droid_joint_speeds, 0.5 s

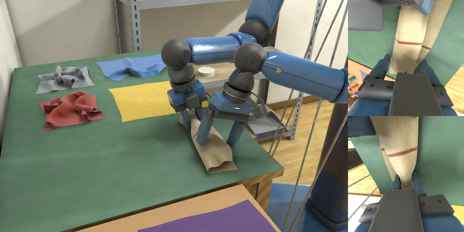R joints -20 20 80 6 -113 -67, 473 -54 823, -25 1 -97, 97 -3 -25, 30. L joints -25 -1 109 -8 -90 -68, 467 67 837, 34 0 -94, -94 3 -34, 83. Torso joints 687. Base. Camera 808 668 1312, -30 -81 -50, -93 36 -2

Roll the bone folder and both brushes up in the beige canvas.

[0.00, 0.00, 0.00, 0.00, 0.00, 0.00, 0.74, 0.14, 0.35, -0.43, 0.24, -0.45, -0.11, 0.17, 0.000, 0.000, 0.000, 0.000]
